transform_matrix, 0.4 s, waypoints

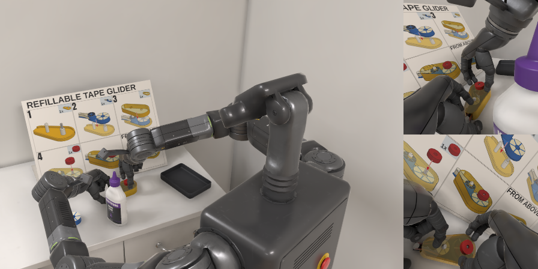R 584 -96 37, 0 1 -100, 91 -42 0, 37, tips 16 21 125, 23 75 125, 6 71 125, -10 40 63, -22 39 58. L 574 -16 29, -27 -51 -81, -59 76 -28, 19, tips 15 -23 124, 15 -70 125, 6 -44 74, -10 -40 66, -21 -39 60. Camera -331 612 894, 56 -65 -51, -73 -68 5
right matrix: 0.424 0.906 0.002 0.584 0.906 -0.424 0.010 -0.096 0.010 -0.002 -1.000 0.037; gripper: 0.037; thumb: 0.016 0.021 0.125; index: 0.023 0.075 0.125; middle: 0.006 0.071 0.125; ring: -0.010 0.040 0.063; little: -0.022 0.039 0.058
left matrix: -0.760 -0.589 -0.275 0.574 -0.403 0.759 -0.511 -0.016 0.509 -0.278 -0.815 0.029; gripper: 0.019; thumb: 0.015 -0.023 0.124; index: 0.015 -0.070 0.125; middle: 0.006 -0.044 0.074; ring: -0.010 -0.040 0.066; little: -0.021 -0.039 0.060

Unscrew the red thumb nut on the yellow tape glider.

right matrix: 0.886 0.463 -0.002 0.584 0.463 -0.886 -0.002 -0.094 -0.003 0.001 -1.000 0.038; gripper: 0.025; thumb: 0.015 0.027 0.125; index: 0.024 0.068 0.125; middle: 0.006 0.066 0.125; ring: -0.010 0.040 0.066; little: -0.021 0.039 0.058
left matrix: -0.756 -0.591 -0.282 0.573 -0.410 0.763 -0.500 -0.014 0.510 -0.262 -0.819 0.023; gripper: 0.018; thumb: 0.015 -0.024 0.124; index: 0.015 -0.068 0.125; little: -0.022 -0.039 0.060
